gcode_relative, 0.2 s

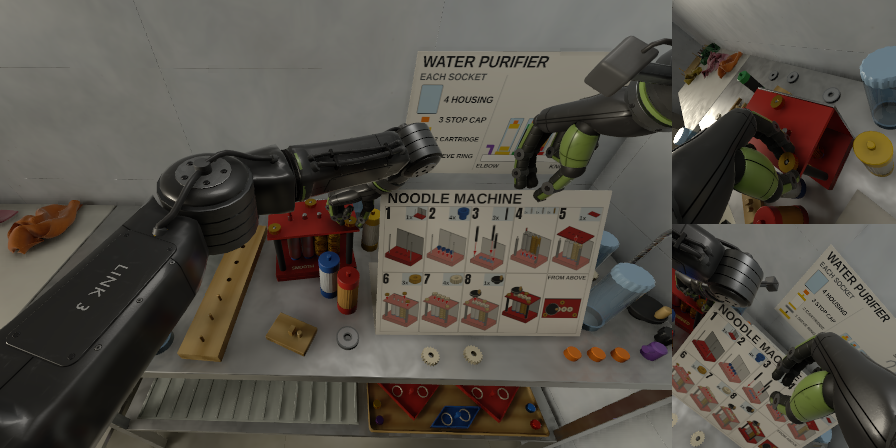R 424 -258 1178, 0 0 -100, 98 17 0, 12, tips 15 33 124, 24 60 126, 7 61 125, -10 40 66, -22 39 59. L 559 -24 988, 0 0 -100, -41 -91 0, 20, tips 15 -29 124, 24 -64 126, 7 -64 125, -10 -40 66, -22 -39 60. Base. Head 1 43. Camera 106 -2 1404, 73 2 -69, 2 -100 0

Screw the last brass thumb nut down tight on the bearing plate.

T1 G91 G1 X0.0 Y0.3 Z0.1 A0.0 B0.0 C0.0 S12.7
T2 G91 G1 X0.9 Y1.0 Z0.5 A-0.1 B0.1 C-20.0 S3.9
T2 M100 (thumb) 0.5 -3.9 -0.9
T2 M100 (index) -0.1 1.9 -0.5
T2 M100 (middle) -0.5 1.8 -0.4
T2 M100 (ring) 0.1 -0.5 -2.3
T2 M100 (little) 0.4 -0.5 -1.0
